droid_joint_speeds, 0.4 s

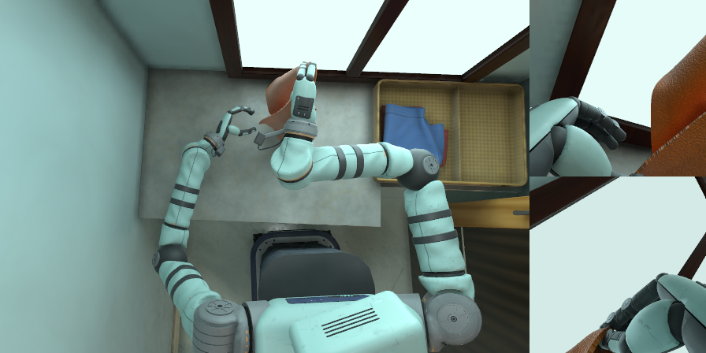R joints 94 17 -55 94 33 -133 118, 580 39 1245, 84 -21 -50, 48 -12 87, 0, tips 13 32 105, 18 41 105, 4 38 105. L joints 26 34 -17 85 102 -38 30, 574 159 870, 9 -94 -34, -100 -10 0, 38, tips 13 -15 104, 17 -65 105, 4 -65 105. Torso joints 242. Base. Camera 280 139 1989, 11 -1 -99, -5 -100 0

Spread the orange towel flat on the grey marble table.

[0.00, 0.00, 0.00, 0.00, 0.00, 0.00, 0.00, 1.00, 0.000, 0.000, 0.000, 0.000, 0.000, 0.000, 0.000, 0.000, 0.000, 0.01, -0.03, -0.02, -0.01, -0.03, 0.02, 0.00, 0.53, 0.000, 0.000, 0.000, 0.000, 0.000, 0.000, 0.000, 0.000, 0.000, 0.000, 0.000, 0.000, 0.000]
